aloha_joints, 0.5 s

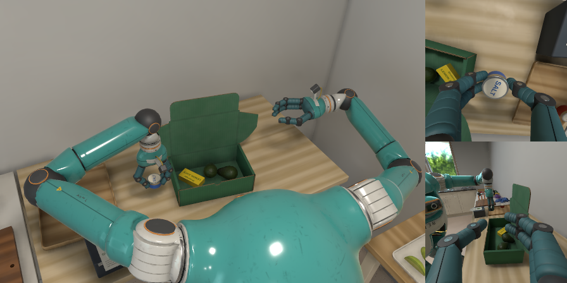R joints 40 62 -7 88 145 -79 19, 471 -229 272, 0 100 -8, 100 0 -1, 30, tips 0 -24 145, 12 22 146, -12 23 147. L joints 80 64 -55 116 90 -97 -8, 422 191 136, 0 0 -100, -23 97 0, 33, tips 0 26 145, 12 -22 146, -12 -27 147. Torso joints 461. Base. Camera -389 269 1028, 71 -23 -67, -28 -96 3
[1.403, 1.125, -0.956, 2.027, 1.576, -1.693, -0.138, 0.26, 0.000, 0.026, 0.145, 0.012, -0.022, 0.146, -0.012, -0.027, 0.147, 0.703, 1.086, -0.126, 1.530, 2.536, -1.375, 0.335, 0.23, 0.000, -0.024, 0.145, 0.012, 0.022, 0.146, -0.012, 0.023, 0.147, 0.461, 0.000, 0.000, 0.000]

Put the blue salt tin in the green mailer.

[1.551, 0.757, -1.039, 1.814, 1.507, -1.741, -0.036, 0.14, 0.000, 0.011, 0.141, 0.012, -0.012, 0.143, -0.012, -0.013, 0.143, 0.703, 1.086, -0.126, 1.530, 2.536, -1.375, 0.335, 0.24, 0.000, -0.024, 0.145, 0.012, 0.023, 0.146, -0.012, 0.023, 0.146, 0.461, 0.000, 0.000, 0.000]
